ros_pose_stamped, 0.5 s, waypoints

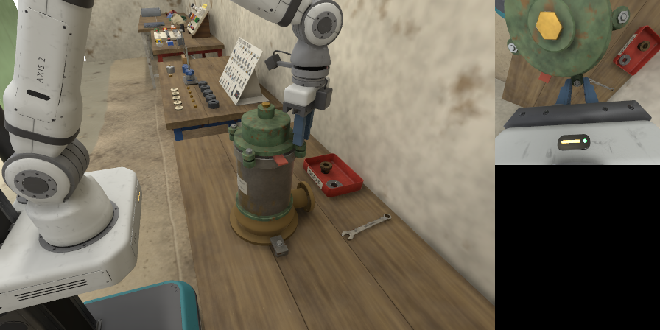R 574 -52 295, -1 1 -100, 78 63 0, 22. Base. Camera 328 -515 582, 21 79 -58, 96 -26 -2
pose: {position: {x: 0.5741, y: -0.0521, z: 0.2950}, orientation: {x: -0.431, y: -0.902, z: -0.003, w: 0.005}}
gripper: {position: 0.0220}
base: {forward: 0.0000, left: 0.0000, turn_left: 0.000}

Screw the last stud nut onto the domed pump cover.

pose: {position: {x: 0.5737, y: -0.0520, z: 0.2950}, orientation: {x: -0.416, y: -0.909, z: -0.003, w: 0.002}}
gripper: {position: 0.0000}
base: {forward: -0.0001, left: 0.0000, turn_left: 0.000}
